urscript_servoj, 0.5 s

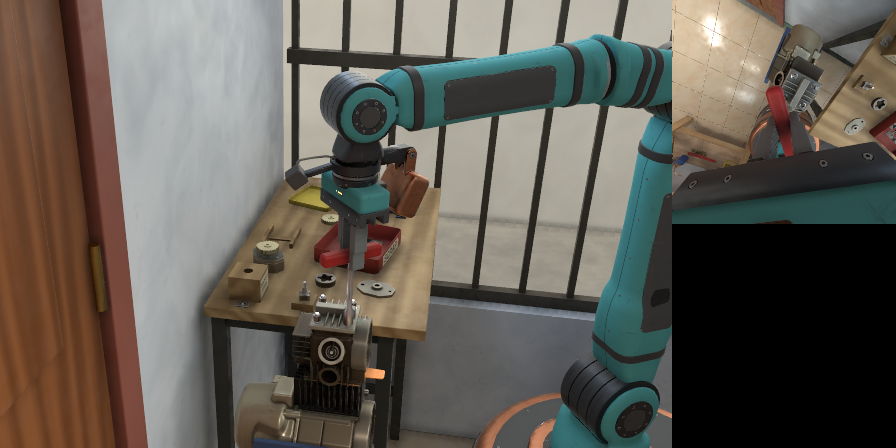R joints -20 -6 101 0 85 169, 562 179 213, 0 0 -100, 51 -86 0, 18. Base. Camera 590 1138 712, 0 -91 -42, -100 -1 3
servoj([-0.3441, -0.1112, 1.7600, 0.0001, 1.4888, 2.9533])
rq_move(214)
set_base([0.000, 0.000, 0.0000])

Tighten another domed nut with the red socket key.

servoj([-0.3421, -0.1109, 1.7377, -0.0005, 1.5148, 2.7740])
rq_move(255)
set_base([0.000, 0.000, 0.0001])
